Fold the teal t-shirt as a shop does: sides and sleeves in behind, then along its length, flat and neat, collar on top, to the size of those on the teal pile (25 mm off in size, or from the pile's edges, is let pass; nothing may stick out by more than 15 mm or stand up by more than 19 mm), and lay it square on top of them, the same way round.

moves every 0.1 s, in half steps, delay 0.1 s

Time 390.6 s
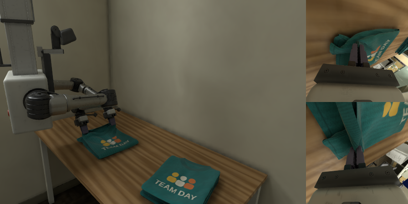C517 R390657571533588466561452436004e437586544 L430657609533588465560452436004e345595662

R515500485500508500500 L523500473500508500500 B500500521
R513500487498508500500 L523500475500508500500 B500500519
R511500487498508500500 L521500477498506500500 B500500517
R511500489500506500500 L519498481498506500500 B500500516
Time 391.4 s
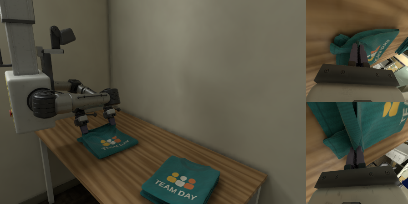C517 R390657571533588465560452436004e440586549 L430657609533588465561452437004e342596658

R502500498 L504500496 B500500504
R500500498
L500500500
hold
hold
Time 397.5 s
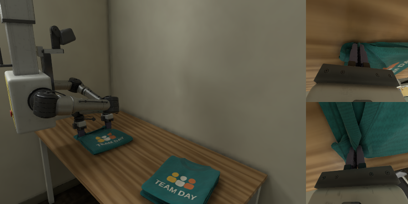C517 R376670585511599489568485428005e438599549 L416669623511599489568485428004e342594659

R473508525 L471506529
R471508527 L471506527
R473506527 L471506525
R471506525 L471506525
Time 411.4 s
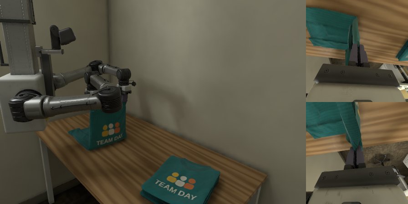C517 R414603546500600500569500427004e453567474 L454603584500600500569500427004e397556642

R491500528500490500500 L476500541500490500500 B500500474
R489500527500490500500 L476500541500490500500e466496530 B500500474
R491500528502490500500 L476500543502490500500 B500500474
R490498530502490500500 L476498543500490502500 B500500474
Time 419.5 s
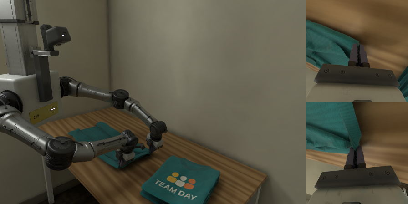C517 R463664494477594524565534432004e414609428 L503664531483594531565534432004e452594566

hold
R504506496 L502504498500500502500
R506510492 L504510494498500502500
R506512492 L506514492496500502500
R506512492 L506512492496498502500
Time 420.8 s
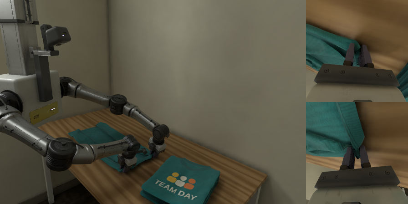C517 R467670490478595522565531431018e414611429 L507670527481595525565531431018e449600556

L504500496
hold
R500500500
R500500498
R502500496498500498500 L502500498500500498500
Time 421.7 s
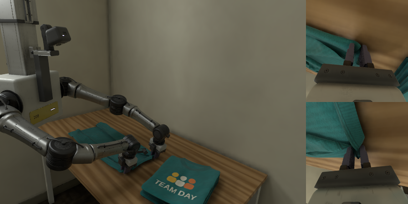C517 R468670488482597519567526430018e414609429 L508670526484596521566526430018e449600556

R515498483489500489500 L515500483487498489500
R515500483489500489500e506482498 L515500483487498489500
R515502485489500489500 L517500485488500491500
R517500483489500489500 L517500483488500491500
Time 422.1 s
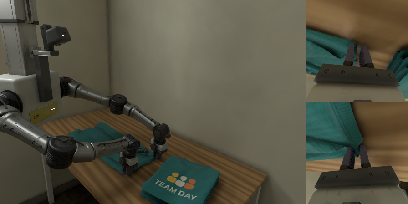C517 R471670485490599511568515428018e415606428 L511670522491599512568515428018e449599557

R515498483489500489500 L515500483486500491500
R515500485489500489500 L515500485486500491500
R513500489490500491500 L515500489488500491500
R510500491494500494500 L510500491492500494500
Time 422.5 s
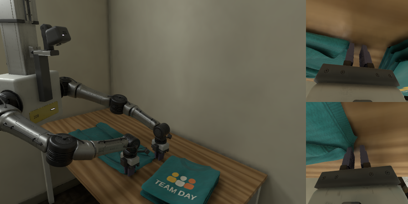C517 R475670481498600502569503428018e415605428 L515670519498600502569503427018e449600558

R506498492496500496500 L506498494496500496500
R504492494496500498500 L502492494496500498500
R502480498496500498500 L502480498496500498500
R500466502496500496500 L502466502496500496500e512468535
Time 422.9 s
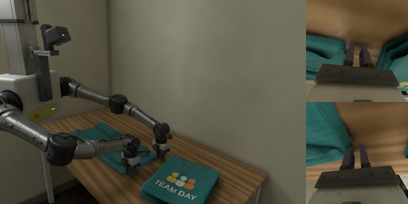C517 R476668480500600499569499428018e416603428 L516668517500600499569499427018e450599561

R498456504496500496500 L498454504496500496500
R491452510 L490452509
R485454517 L483456517500500500500
R477460525502500502500 L475462525504500502500
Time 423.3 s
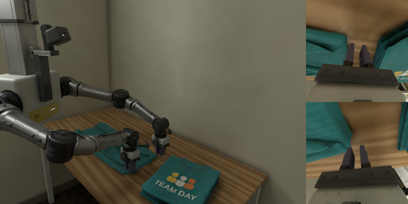C517 R475660481502600497569496428018e416599426 L515659519502600497569496427018e452591571

R472464531504500504500 L471464529504500504500
R468468534506500506500 L468466532506500506500
R468468536506500506500e504486502 L468466534506500506500
R468468534506500504500e504484500 L466468534506500506500
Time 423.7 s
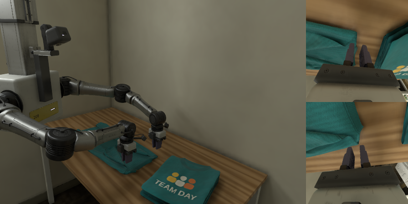C517 R468651488499600501569501428018e417596425 L508651526499600501569501427018e453585582

R466468534506500504500 L466468534504500504500
R466468534506500506500 L466468534504500504500
R466468536504500506500e502494504 L466468534504500506500e494470542
R468468536504500504500e504490506 L466468532506500506500
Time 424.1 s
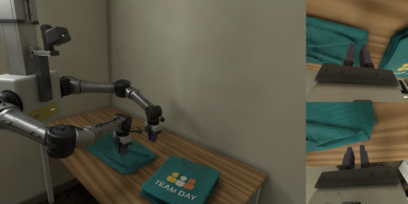C517 R462645495496600504569506428018e417594426 L501645532497600504569505428018e451579593

R470468535504500504500 L468468532506500504500
R477476527504500504500 L475476525504500504500
R485484517 L483486517
R494492508502500502500 L492492506
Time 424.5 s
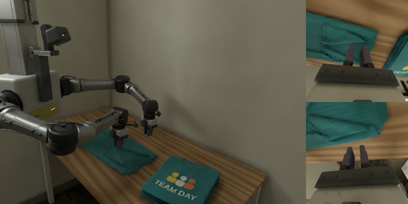C517 R456639501494600507569509428018e418592428 L495639538494600507568509428018e450575599

hold
hold
hold
R494504504500500500527 L496504506500500500527
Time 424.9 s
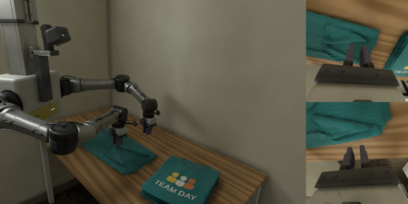C517 R456639502493599507568510428018e418592428 L495639539493600507569509428018e450575599

R488508507 L491508510
R477514517498500498500 L485514519498500500500
R469518524496500496500 L479518527498500498500
R462522530496500496500 L472522535496500496500
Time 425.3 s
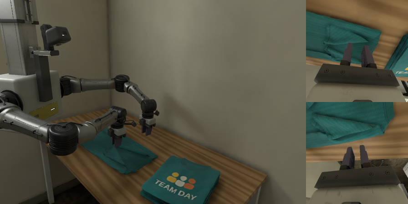C517 R452641504494600506569509428022e418594429 L493641541494600506569509428036e448576604

R460524534496500498500 L470524537496500496500
R458526534496500498500 L470526539496500498500
R458524532496500496500 L470526537496500498500
R458524532496500496500 L470524537496500496500
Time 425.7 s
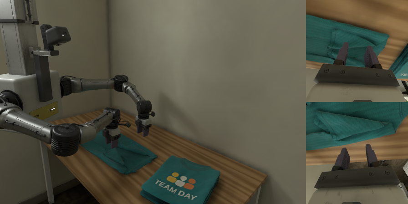C517 R443646512497600503569504427045e419597433 L486646550497600503569504428045e444578615

R460524532e505508522 L470524537496500496500
R462524530496500498500 L472524535496500498500
R467520526 L474522531496500498500e480504533
R475516519498500498500 L481514523
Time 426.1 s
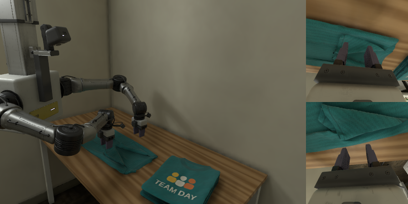C517 R436651518499600501569501427045e420599438 L480651557499600501569501427045e439580623

R483510513 L487508513
L496506506
hold
hold
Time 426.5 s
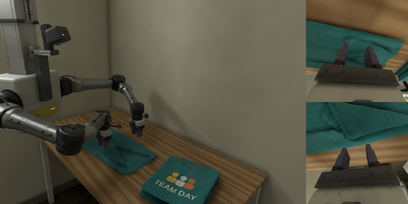C517 R433653520500600500569500427045e420600439 L478653559500600500569500427045e438580625

hold
R500504500 L500504500
R500510500 L500508500
R500518500 L500518500
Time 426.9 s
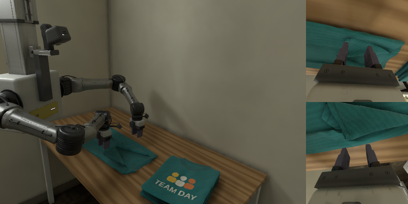C517 R433654520500600500569501427045e420600439 L478654559500600500569500427045e438581625

R500524500 L500524500
R500530500 L500530500
R500532500 L500532500
R500534500 L500534500
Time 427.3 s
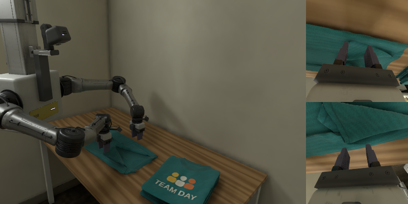C517 R433659520500600500569501427045e419604440 L478659559500600500569500427045e438583624

R500534500 L500534500
R498534500 L500532498
R500532500 L500532500
R500530500 L500530500
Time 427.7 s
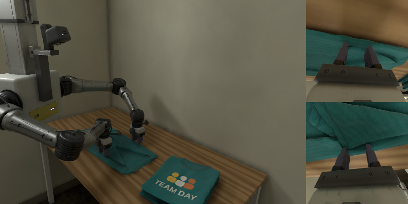C517 R433667520500600500569501427045e418608440 L478667559499600500569500427045e439587623

R500528500 L500528500e504508492
R500522500 L500522500
R500512500 L500512500
R500504500 L500506500
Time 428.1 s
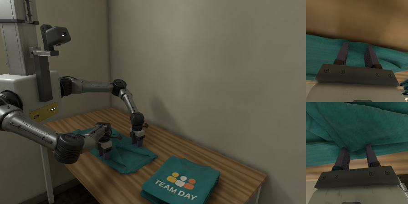C517 R433671520500600500569501427045e417610441 L478671559500600500569500427045e440588622

R500504500
hold
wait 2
R500496500 L500498500
R500490500 L500490500
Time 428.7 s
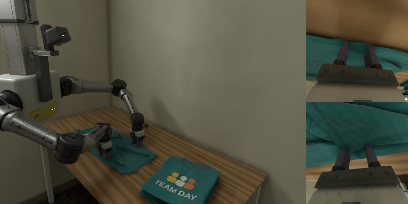C517 R433670520500600500569501427045e417610441 L478670559499600500569500427045e440589622

R500478500 L500478500
R500468500 L500468500
R500462500 L500462500
R500462500 L500462500
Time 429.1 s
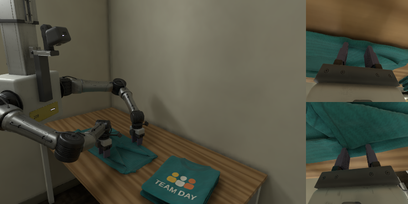C517 R433665520500600500569501427045e418608440 L478665559500600500569500427045e439586623

R500462498e508472498 L500462500
R500462500 L500462500
R502462500 L500462500
R500464500 L500464500
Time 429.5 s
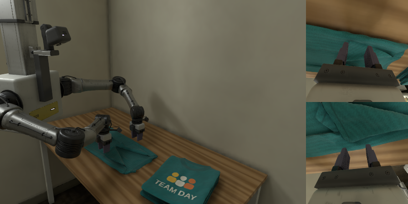C517 R433656520500600500569501427045e419602439 L478656559500600500569500427045e438582625

R500472500 L500472500
R500484500 L500482500
R500494500
hold
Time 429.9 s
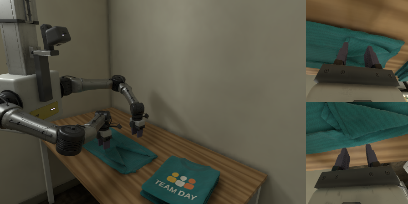C517 R433653520500600500569501427045e420600439 L478652559500600500569500427045e438581626

hold
R500498494 L498498496
R501496484500498500500 L496496492500498500500
R500492468500494500500 L495494484500494500500
R498490454498492500500e493496478 L491490476500492500500e509490486
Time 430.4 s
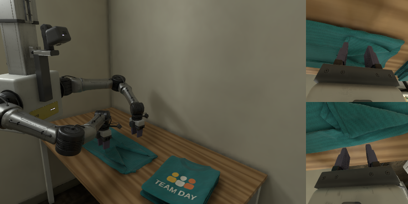C517 R433652518500600500569501428045e419600436 L478652558500600500570500428045e438581625

R497486436498490500500e485486441 L488486465500490500500
R498486422500488500500e478478423 L484484459500488500500
R499486412500488500500 L482486453500488500500
R499486408500486500500 L480486451500486500500
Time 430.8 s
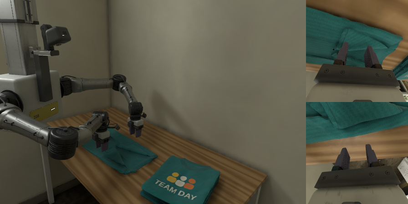C517 R432649504500600500575500434045e415596422 L475649551500600500575500434045e441579620

R499488408500486500500 L482488453500486500500
R499490410500486500500 L482490451500486500500
R497492410500486500500 L482492451500486500500
R497494408500486500500 L480494453500486500500
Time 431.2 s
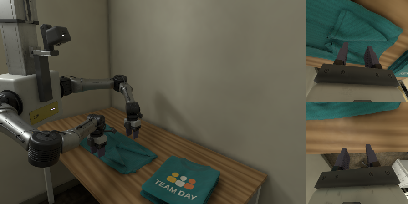C517 R432647484500600500581500442045e405593405 L471647541500600500581500442045e445578614

R499496408500486500500 L480496453500486500500e516494465
R499498408498486500500 L480498453500486500500
R499500408498486500500e443480441 L482500451500486500500
R499502410500486500500 L482502453500486500500
